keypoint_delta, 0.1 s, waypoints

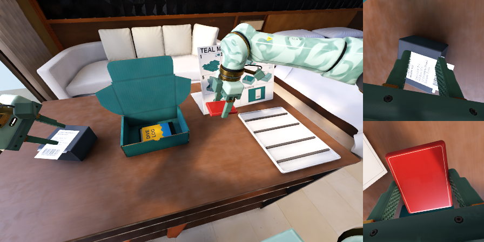R 147 318 381, -1 100 1, 16 1 -99, 71. L -358 294 236, 10 90 41, -13 42 -90, 38. Base. Head -16 46. Camera 453, 0 72 70, 100 0 0

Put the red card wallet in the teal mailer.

R470500501496500490504500511 L500499500500501500500501500 B500500500
